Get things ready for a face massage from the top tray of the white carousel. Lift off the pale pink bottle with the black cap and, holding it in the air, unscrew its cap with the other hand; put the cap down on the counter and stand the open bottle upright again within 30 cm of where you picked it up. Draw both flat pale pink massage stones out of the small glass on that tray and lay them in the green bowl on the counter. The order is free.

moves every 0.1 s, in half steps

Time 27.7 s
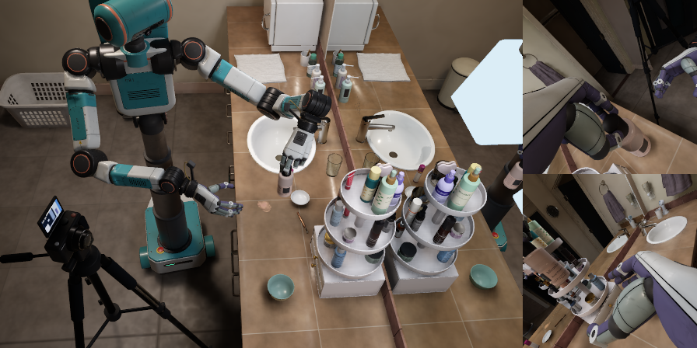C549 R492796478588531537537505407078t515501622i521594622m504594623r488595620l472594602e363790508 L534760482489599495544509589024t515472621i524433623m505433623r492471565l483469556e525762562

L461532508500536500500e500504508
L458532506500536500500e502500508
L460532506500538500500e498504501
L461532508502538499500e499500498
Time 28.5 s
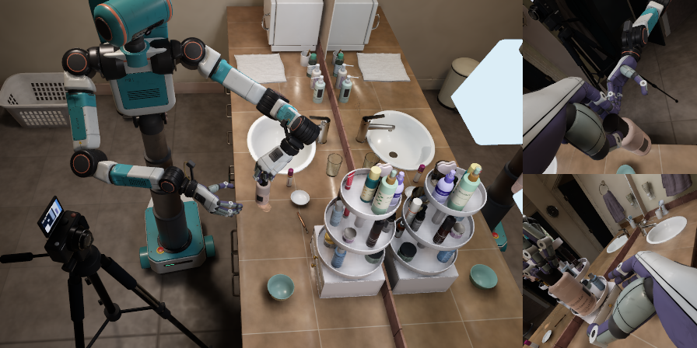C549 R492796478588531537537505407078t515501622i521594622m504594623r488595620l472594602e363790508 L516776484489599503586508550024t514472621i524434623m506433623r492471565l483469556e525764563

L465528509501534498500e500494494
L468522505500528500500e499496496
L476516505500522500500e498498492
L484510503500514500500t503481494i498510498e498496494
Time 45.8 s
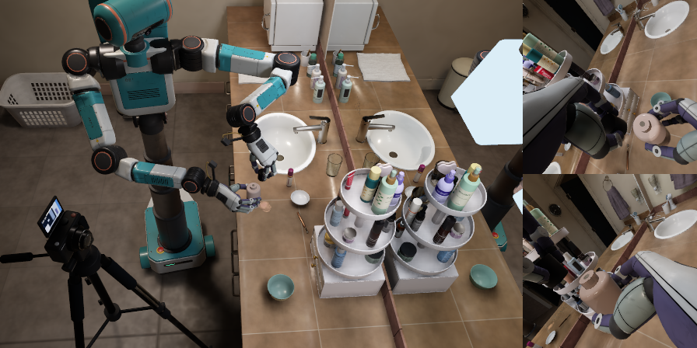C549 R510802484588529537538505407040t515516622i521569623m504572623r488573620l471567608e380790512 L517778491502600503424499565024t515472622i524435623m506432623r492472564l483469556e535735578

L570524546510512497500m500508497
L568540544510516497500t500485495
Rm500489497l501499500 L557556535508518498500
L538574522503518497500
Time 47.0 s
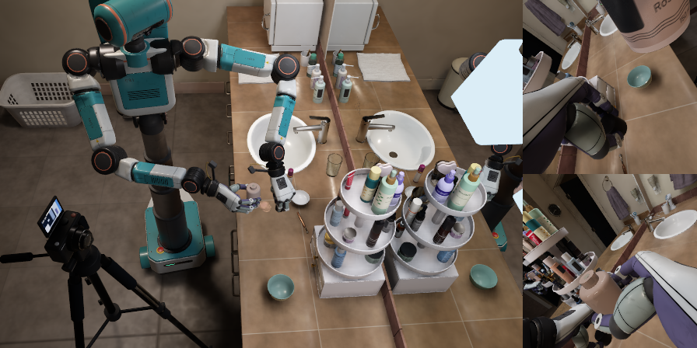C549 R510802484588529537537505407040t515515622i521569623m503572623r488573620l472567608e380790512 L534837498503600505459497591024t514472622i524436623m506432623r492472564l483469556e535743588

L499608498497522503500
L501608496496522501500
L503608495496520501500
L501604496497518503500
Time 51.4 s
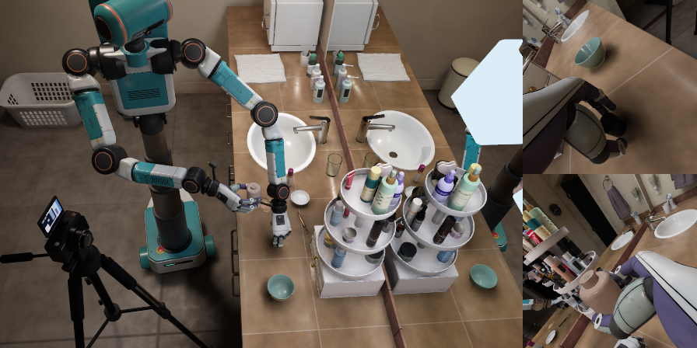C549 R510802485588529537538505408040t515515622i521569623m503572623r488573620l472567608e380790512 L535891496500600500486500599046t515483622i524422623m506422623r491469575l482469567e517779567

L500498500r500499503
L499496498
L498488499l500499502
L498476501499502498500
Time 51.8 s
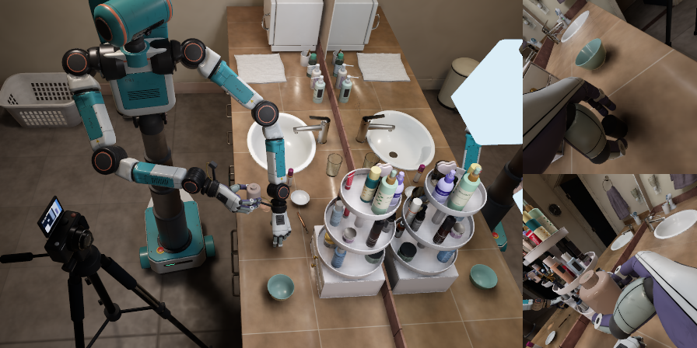C549 R510802484588529537538505407040t515515622i521569623m503572623r488573620l472567608e380790512 L534890496500600500486500599046t515483622i524422623m506422623r492469578l482468569e518778567

L501460504499504498500
L501444504501508496500t500503500i500497500m500497500
L500426508499512490500t500506500i500493500m500493500
L500414513498518486500t500509500i500491500m500491500
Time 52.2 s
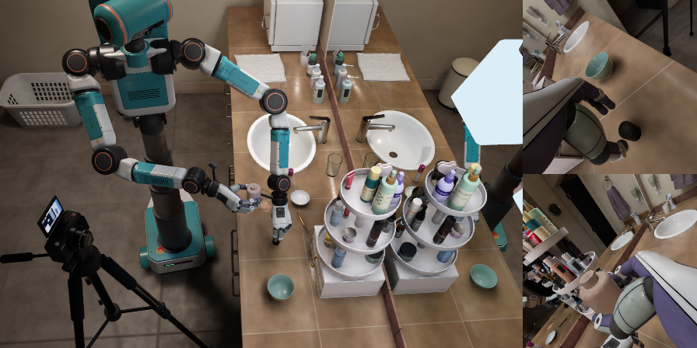C549 R510802484588529537538505407040t515515622i521569623m503572623r488573620l472567608e380790512 L535876497506600499494501600055t515487622i524417623m506417623r492469578l482468570e525769573

L502406514499524484500
L502402512501528481500
Rr500496500l499498500 L502402512500530479500
L502402514500530479500
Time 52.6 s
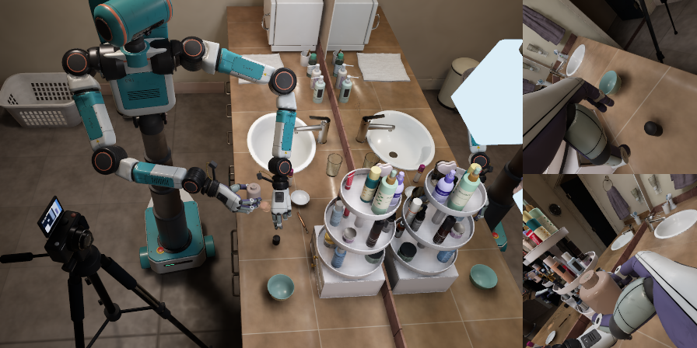C549 R510802484588529537538505407040t515515622i521569623m503572623r487573620l471566608e380790512 L536854499522598496516501599065t515493622i524412623m506412623r492469578l482468570e533751581

L503402516500528479500
Rr500494499l501500500 L503402516500528479500
L502404514500530479500
L502404514500530479500
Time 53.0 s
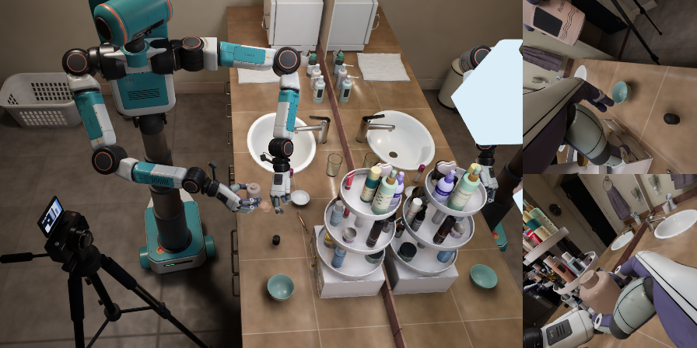C549 R510802484588529537538505408040t515515622i521569623m503572623r487573620l472567608e380790512 L538832502536593489537497593065t515493622i524412623m506412623r492469578l482468570e536737592

L502402514500530479500
L502400514500530479500
L503400516500530479500
R498496501 L502404514500530479500
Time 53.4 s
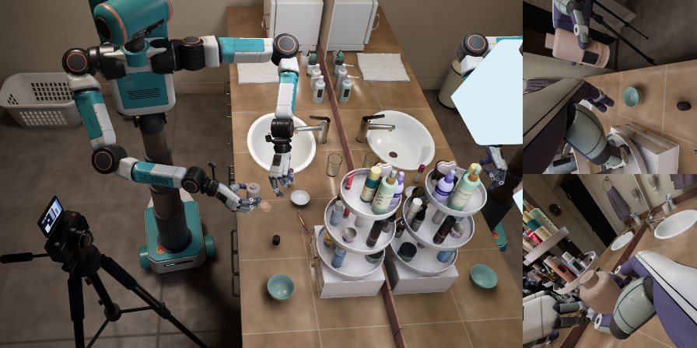C549 R510802485588529537538505407040t515515622i521569623m503572623r487573620l472567608e380790512 L538810505546586479556490582065t515493622i524412623m506412623r492469578l482468570e535735607

R499498498 L500410513499530482500
L493420512498530486500
R499496502 L480436510500530494500
Ri500483496l499499500 L466454506501530502500
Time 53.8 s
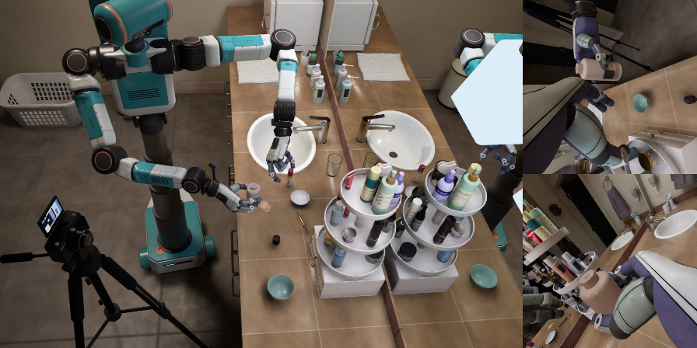C549 R510802485588529537538504408040t515515622i521569623m503572623r487573620l472567608e380790512 L535794507547582468572485567065t515493622i524412623m506412623r492469578l482468570e533736616

L455470503501530510500
L446482502500532515500
L444486500501532518500
L444488500501530518500
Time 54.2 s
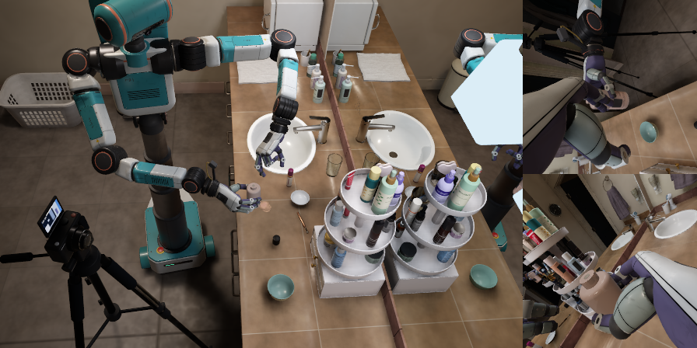C549 R510802485588529537538505407040t515515622i521569623m503572623r487573620l471567608e380790512 L523790506528587459588495548065t515493622i524412623m506412623r492469578l482468570e533735615

L443490498501530518500
L448490493501528518500
L456490480502524514500
L466492464501518510500
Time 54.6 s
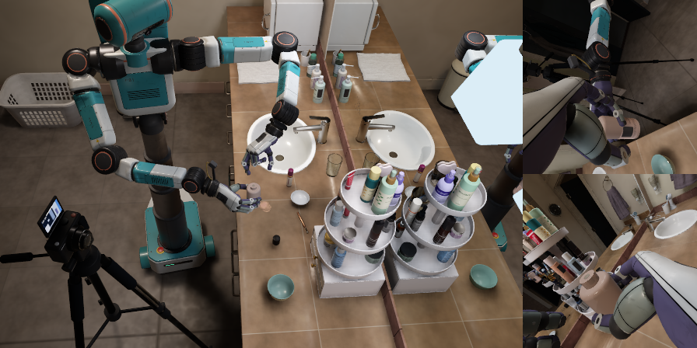C549 R510802485588529537538505407040t515515622i521569623m503572623r487573620l471567608e380790512 L512788503509590456596505529065t515493622i524412623m506412623r492469578l482468570e534734609

L476494449500512508500
L486494439501506504500
L493494442
Rt502535489r501494499l501500500 L496496451
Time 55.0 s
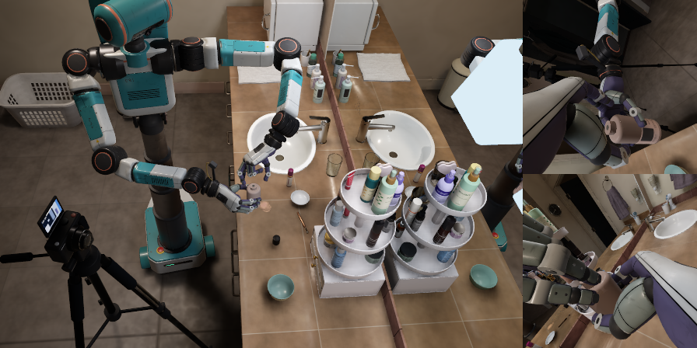C549 R510802484588529537538505407040t515515622i521569623m503572623r487573620l471567608e380790512 L509787490504590457597507525065t515493622i524412623m506412623r492469578l482468570e536730594

L496496468
L498496486498500501500
hold
hold
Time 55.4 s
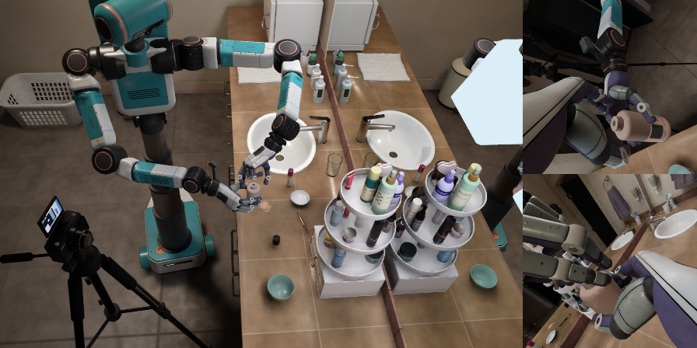C549 R510802485588529537538504408040t515515622i521569623m503572623r487573620l472567608e380790512 L509787487504590456596508525065t515493622i524412623m506412623r492469578l482468570e536730590

hold
R498496499
hold
L498498501
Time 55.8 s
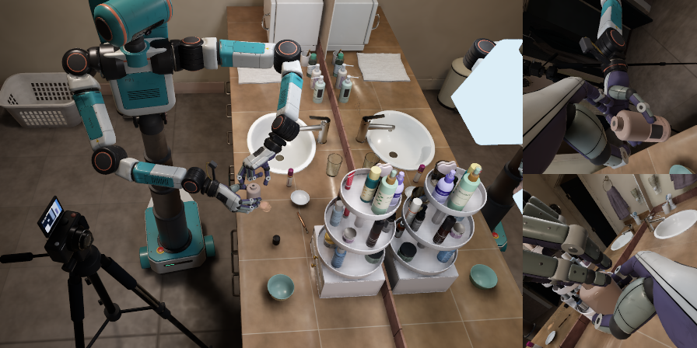C549 R510802484588529537538505407040t515515622i521569623m503572623r487573620l472567608e380790512 L509787486504590456596508525065t515493622i524412623m506412623r492469578l482468570e536730589

L499502502
L501506502
L501514502502500499500
L499524502502500501500
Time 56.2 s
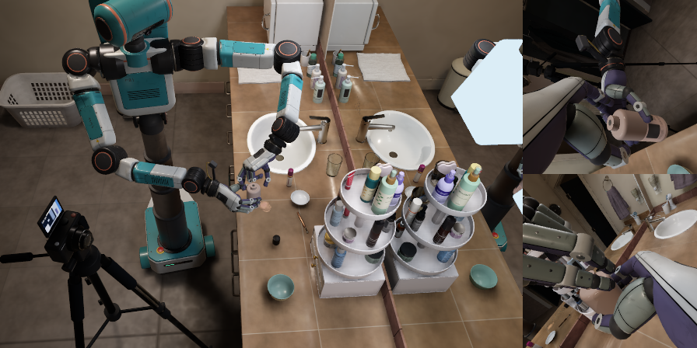C549 R510802485588529537538505407040t515515622i521569623m503572623r487573620l472567608e380790512 L509790486504590457596508525065t515493622i524412623m506412623r492469578l482468570e536730589

L498528501
L498526501
L498518501
L499512502
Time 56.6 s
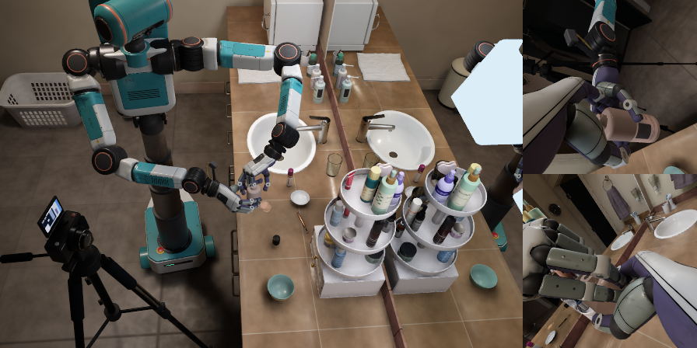C549 R510802484588529537538505407040t515515622i521569623m503572623r487573620l472567608e380790512 L509795486503590457596508525065t515493622i524412623m506412623r492469578l482468570e536731587

L499506502
hold
hold
Lt500497500i499499500m500501500
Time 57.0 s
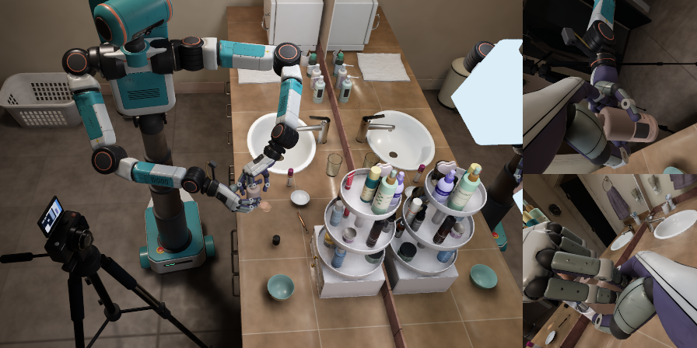C549 R510802485588529537537505407040t515515622i521569623m503572623r487573620l472567608e380791513 L509796486503590457596508525065t515493622i524412623m506412623r492469578l482468570e536731587

L501498502t500494500i499503500m500505500
Rt504535489l500498500 Li500503500
Li500503500m500505500
Li500504500m500505500
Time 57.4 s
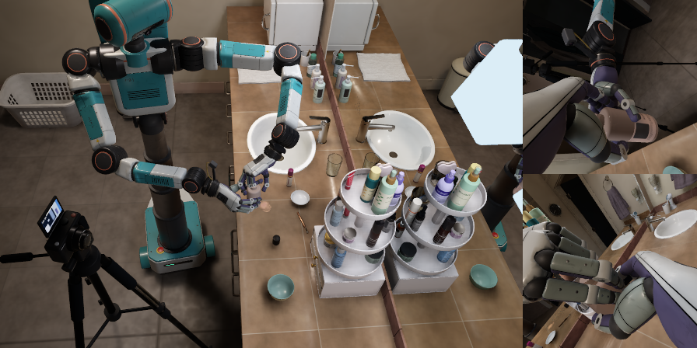C549 R510802485588529537538505408040t515515622i521569623m503572623r487573620l471566608e380790512 L509796486504590457596508525055t515487622i524415623m506418623r492469578l482468570e536731587

Li500504500m500505500
Lt500499500m500505500
Lt500498500i500503500m501500500
Lt500497500i500504500m500499500
Lt500497500
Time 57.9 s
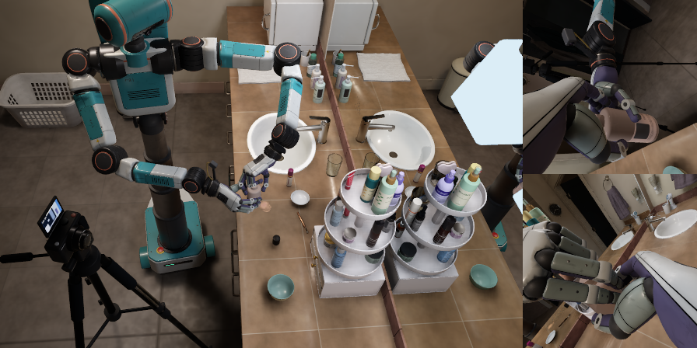C549 R510802485588529537538505408040t515515622i521569623m503572623r487573620l471566608e380790512 L509795486504590457596508525049t515485622i524421623m507420623r492469578l482468570e536731587

Lt500497500i500504500
Lt500497500i500505500
Li500500499
Rt502535489r501493499l501500500 Lt500499499i500503499m500502499
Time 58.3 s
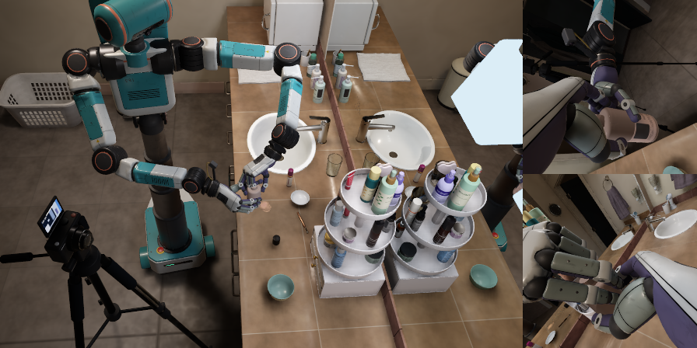C549 R510802484588529537538505408040t515515622i521569623m503572623r487573620l471566608e380790512 L509796486504590457596508525047t515483623i524422623m506420623r492469578l482468570e536731587

Lt500492498i499506500m500506499r500501497l501500499
L497498503t501485496i499510499m500509498r500501496l501501496
Lt501483496i499511499m500509498r500501496l502501496
Lt501483496i499512499m500510498r500501496l502501496
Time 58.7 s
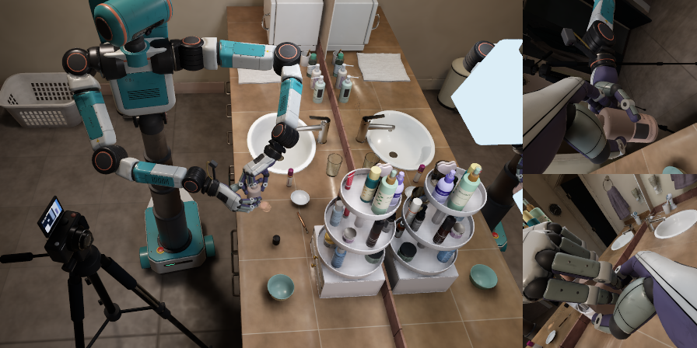C549 R510802485588529537538504407040t515515622i521569623m503572623r488573620l472567608e380790512 L509796487503590457596508525043t515481622i524424623m506422622r492470575l483469566e536731587

Lr500501496l501500496
Lr500501496l501501496
Lm500509498r500501496l501501496
Rt502528493i499486497m501491497r500494499 Lt502481495i499512498m500510498r500501496l501500497
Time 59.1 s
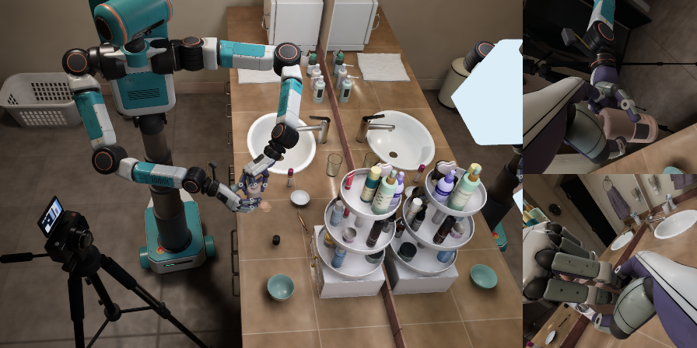C549 R510802485588529537538504407040t515515622i521569623m503572623r488573620l472567608e380790512 L509796486503590457596508525043t515481622i524424623m506422623r492471571l484470561e536731587

R499496502t501511498i500495499m500497499r500498500 Lt502480495r500501496
Rt500499500i500501500m500501500r500501500l500501500e496496495 Li499513498r500501496l500499498
R497496505 Lr500500496
Rm500501500r500501500l500502500e494494494
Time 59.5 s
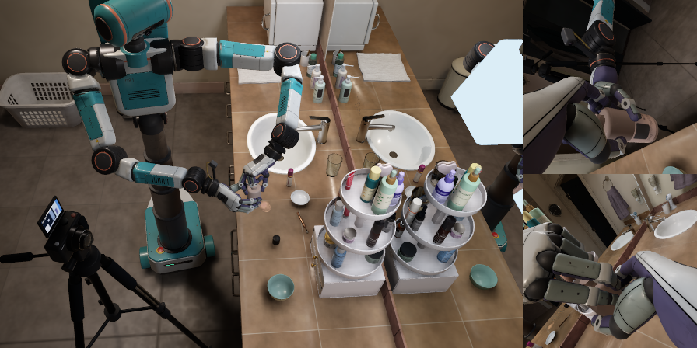C549 R510802485588529537538505407044t514513623i521571623m503574623r487574620l472568608e380790512 L509796487503590457596508525043t516481622i524424623m506423623r492472567l483469558e536732587

R495498504t501500500i501500500
Rt501498500i500502500m500502500r501502500l500503500 Lr500500497l500500499
Rt501496499i500507500m500506500r501507499l501507500
R495498506t500496499i500512499m501509499r501510499l501512499
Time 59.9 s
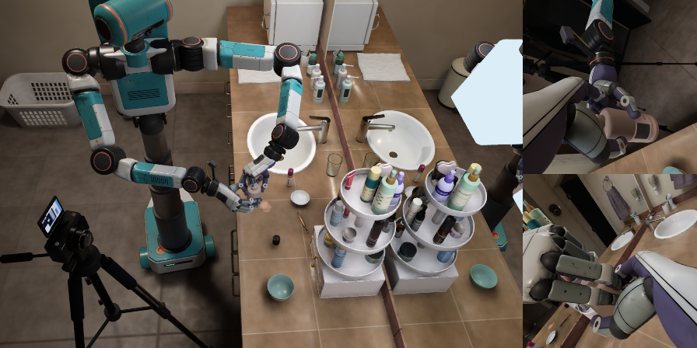C549 R510802485588529537538505407050t515511622i521575623m503577623r488578620l472572608e379790511 L509796486503590458596508525043t516482622i524424623m507423623r492472565l483469556e536731587

R490500503t500495500i500512500m501510500r500510499l501514497 L498494501
R486502496t500498500 L500494500
R476500490m500503500l500507498 L506488500500496500500
R462498486t500501500 L514482504500492500500
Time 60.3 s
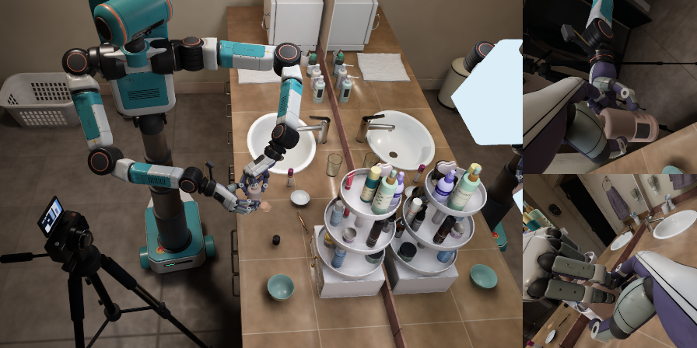C549 R507802484588529537538505407064t515508622i521587623m504586623r488587619l473586605e376790510 L510796486504591458596508527043t517482622i524425623m507423623r492472564l483469556e536731587

R449500482 L527470506500486500500
R439500479 L542460506498478501500t499479495
R430498477 L556446506498472501500
R425498479 L565438508498468501500
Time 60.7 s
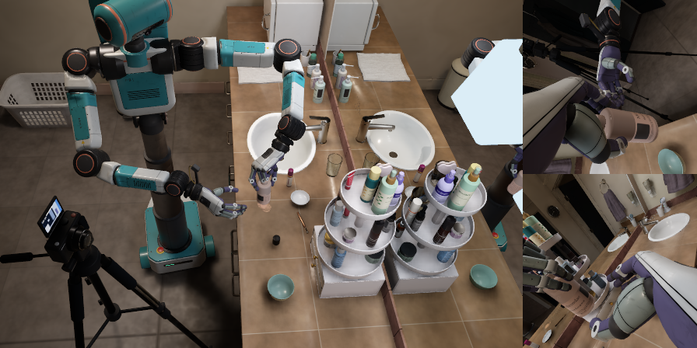C549 R494802479588529537537505407063t515508622i521587623m504587623r488587619l473588605e364789506 L519788487510590458591509541043t516482622i524425623m507423623r492472564l483469556e536731594

R421498486 L569434508498466501500
R421498495 L572436510498464501500
R425500500 L574436509500464500500
R430500502 L573438507500464500500
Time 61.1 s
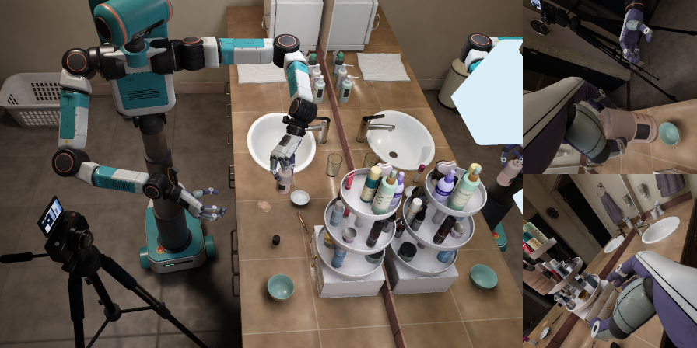C549 R477802477588530537537504407063t515508622i521587623m504587623r488587619l473588605e347788505 L536775489520590462576510564043t515482622i524425623m507423623r492472564l483469556e536731601

R447500504 L571442508498464501500
R465500502 L571444508498464501500
R484498503 L573446507498464499500
L574446509498462499500
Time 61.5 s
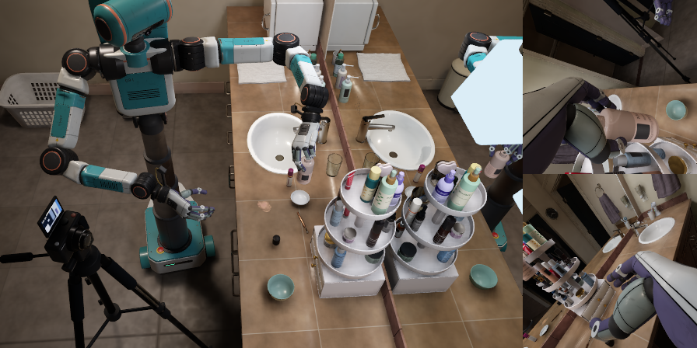C549 R468802477588529537538505407063t515508622i521587623m504587623r488587619l473588605e339787506 L553763491530590468555511583043t515482622i524425623m507423623r492472564l483469556e535730603

L571446508500464500500
R498500499 L568448503500464500500
L570448502500464500500
L570448504498466499500t502479494i498511498
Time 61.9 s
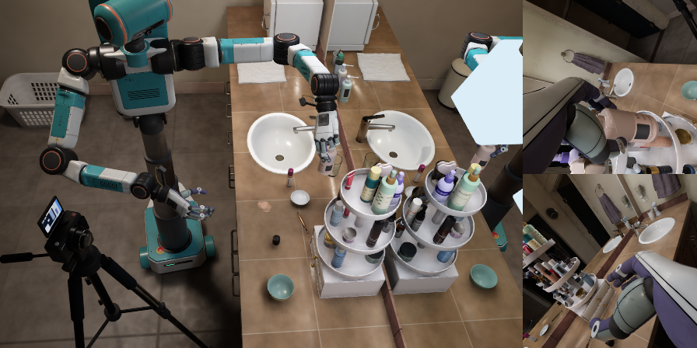C549 R468802477588529537538505407063t515508622i521587623m504587623r488587619l473588605e338787505 L570752492537590478530511595043t515482622i524425623m507423623r492472564l483469556e536728600

Re498500501 L568452503498468499500e501480477
L563460500500470500500
L554466492499476498500
L544480480499484498500
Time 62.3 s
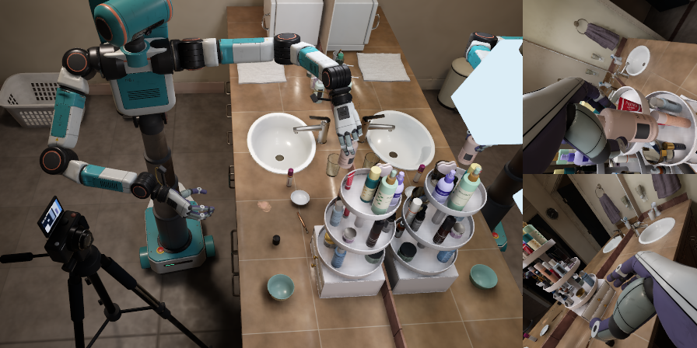C549 R468802477588529537538505407063t515508622i521587623m504587623r488587619l473588605e338787505 L585744492541590486508512599043t516482622i524425623m506423623r492472564l483469556e536724594

L537490470499492498500
L529496464
L523500466
R498498501 L517502472
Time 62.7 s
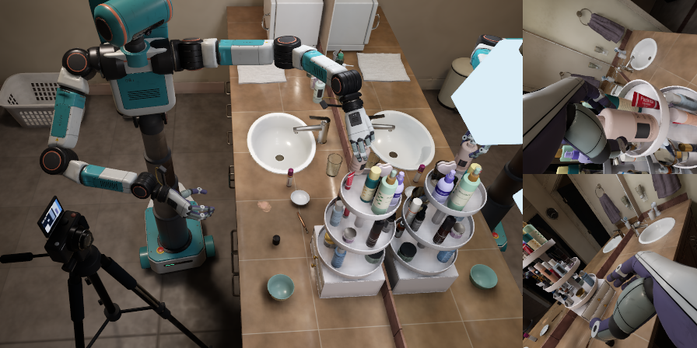C549 R468802477588529537538505407063t515508622i521587623m504587623r488587619l473588605e338787506 L593744485542590487504512599043t516482622i524425623m506423623r492472564l483469556e535721583

L511502482t499479495
L507500489
hold
hold
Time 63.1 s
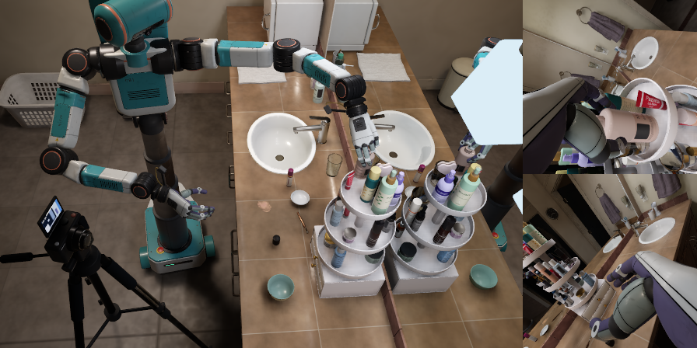C549 R468802477588529537538505407063t515508622i521587623m504587623r488587619l473588605e339787505 L595745482542590487504512599043t515482622i524425623m506423623r492472564l483469556e534720578

L496494501
hold
hold
hold
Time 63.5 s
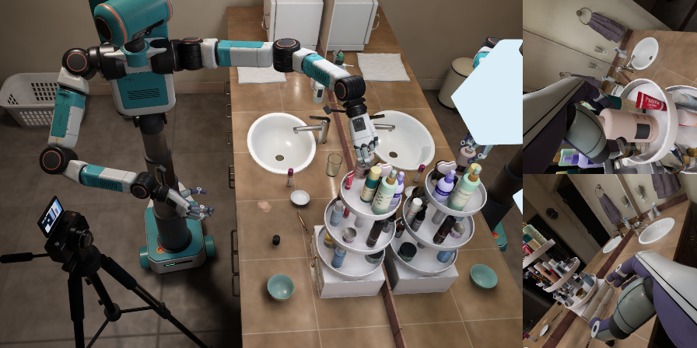C549 R468802477588529537537505407063t515508622i521587623m504587623r488587619l473588605e338787506 L594745482542590487505512599043t515482622i524425623m506423623r492472564l483469556e534720578

hold
R504498501 L502494506
L502492508
L500492506
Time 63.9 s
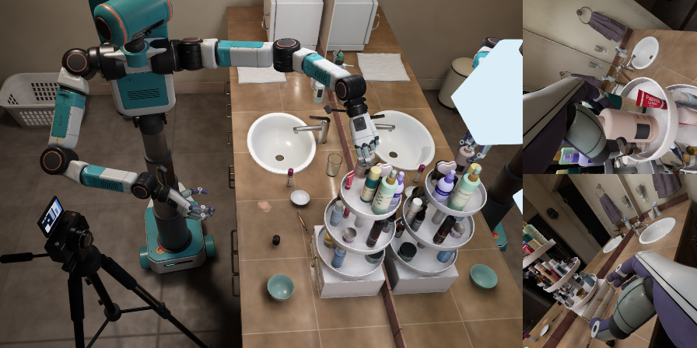C549 R469802477588529537538505408063t515508622i521587623m504587623r488587619l473588605e339786505 L595745482542590487504512599043t515482622i524425623m506423623r492472564l483469556e534720578

hold
R496500499 L494494500
hold
L496496499
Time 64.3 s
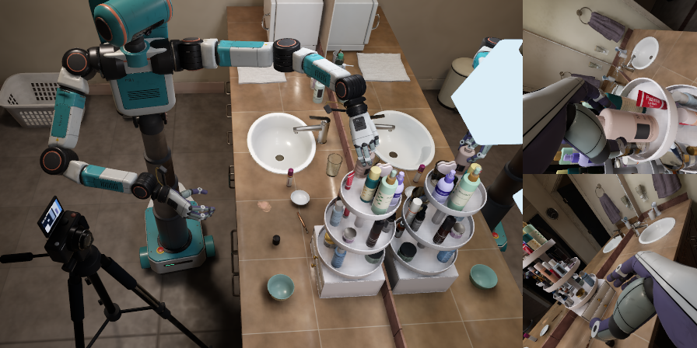C549 R469802477588529537538505407063t515508622i521587623m504587623r488587619l473588605e339787505 L595745482542590487504512599043t515482622i524425623m506423623r492472564l483469556e535720578

L498500499
L494504495502498499500
L494508494
L494512494
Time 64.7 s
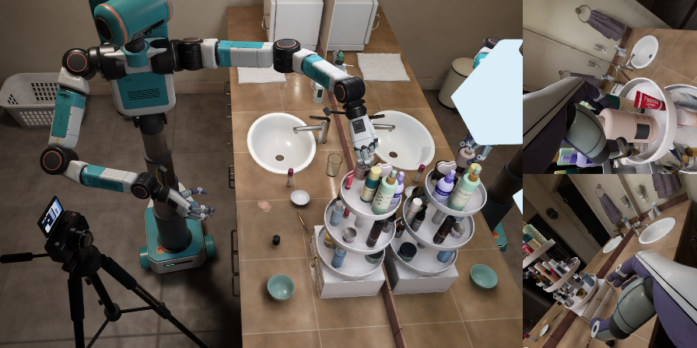C549 R469802477588529537538505407063t515508622i521587623m504587623r488587619l473588605e339787505 L595747481542590488503511599043t515482622i524425623m506423623r492472564l483469556e534720577

L496516499
L496520501
L499518502t501479494i499511499
L497514503e502498501
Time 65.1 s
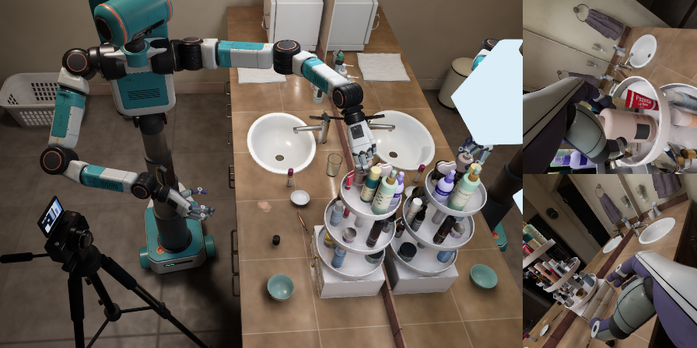C549 R469802477588529537538505407063t515508622i521587623m504587623r488587619l473588605e339787505 L594752480542590488503511599043t515482622i524425623m506423623r492472564l483469556e535722578

L496508501
L496502501
L496500501
L499498502
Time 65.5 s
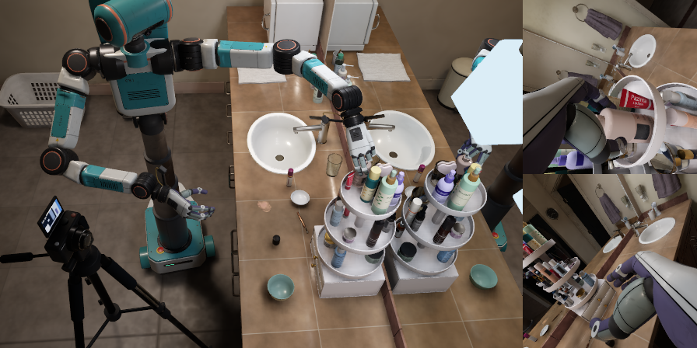C549 R469802477588529537538505407063t515508622i521587623m504587623r488587619l473588605e339787505 L594754480542590488503512599043t515482622i524425623m506423623r492472564l483469556e535722578

hold
hold
hold
R499498502 L499498502
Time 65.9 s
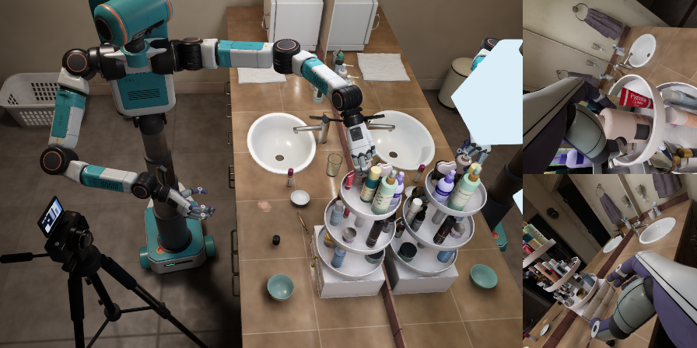C549 R469802477588529537538505408063t515508622i521587623m504587623r488587619l473588605e339787505 L594754481542590488503511599043t515482622i524425623m506423623r492472564l483469556e535722579

L498500499t501484496i499509499m500507498
R498498499 L497500497t500495499i500503500m500502499
Lt501500500i500499500m500499500r500500499
Lr500501500
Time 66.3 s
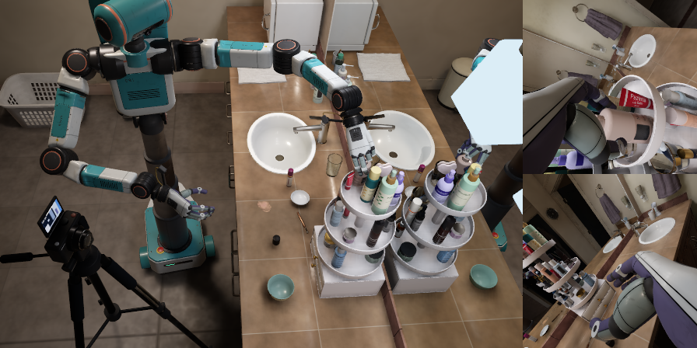C549 R468802477588529537538505407063t515508622i521587623m504587623r488587619l473588605e339787505 L594754480542590488503512599045t515483622i524424623m507422623r492472564l483469556e535722578

Lt500500499i500499500m500499500r499500500
Lt499500500i500499500m500499500r500499500
L501500504t500502500i500497500m500497500r500499500
Lt500506500i500493500m500494500r500500503l500501504
Lt500506500i500493500m500494500r499499507l500500508
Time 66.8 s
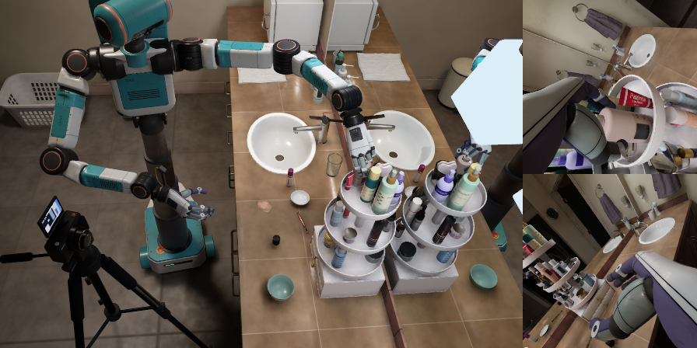C549 R468802477588529537538505407063t515508622i521587623m504587623r488587619l473588605e339787505 L594755481542590488504511599052t515487622i524420623m507419623r492471566l483469557e535722579

Lt500503500m500497500r499499505l500500506
L500498500i499498500m500499500r500499503l500498509
L498494501r500499503
L499488502r500499503l500499505
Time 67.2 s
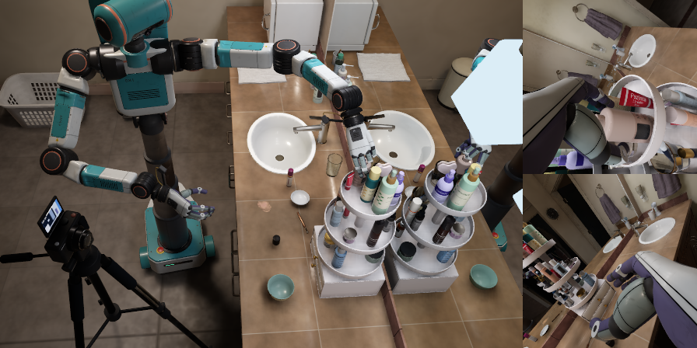C549 R469802477588529537538505407063t515508622i521587623m504587623r488587619l473588605e339787505 L594754480542590488503511599059t515490622i524415623m507416623r492470573l482469566e535722578

L499476504r500499503l500499504
R500500500 L499464504r500499503
L502454501496498499500
L510448499494494500500t500499500m500502500
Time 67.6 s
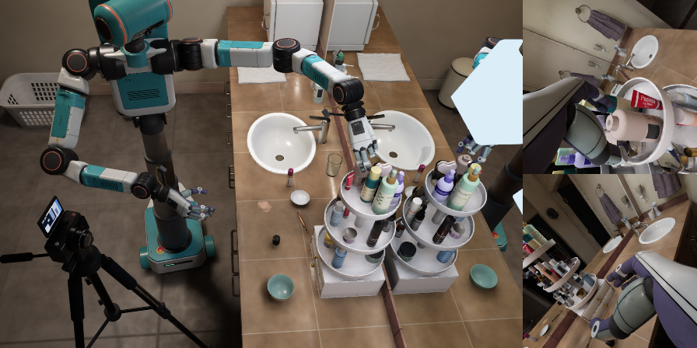C549 R469802477588529537538505407063t515508622i521587623m504587623r488587619l473588605e339787505 L594747481542590487503513599059t515490622i523415623m507416623r492469578l482468570e534720578

L523450499490488503500t500495500i500504500m500505500
L532454496489482503500t500492500i500507500m500508500
L534466496490476503500t500490500i500510500m500510500
L534478494492472502500t500492500i500509500m500505500
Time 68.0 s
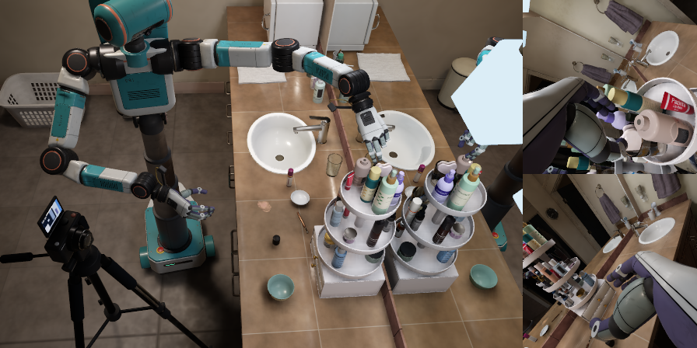C549 R468802477588529537537505407063t515508622i521587623m504587623r488587619l473588605e339787506 L601737480542590486489520597044t515482622i523422623m507424623r492468578l482468570e533717573

R500498500 L531496491497474503500i500503500m500504500
L527510492499478502500i500503500
R500500500 L522520496501484502500t500502499i500504499m500504499r500500499
L518522499501492502500t499501500i500502500m500501500r499500500
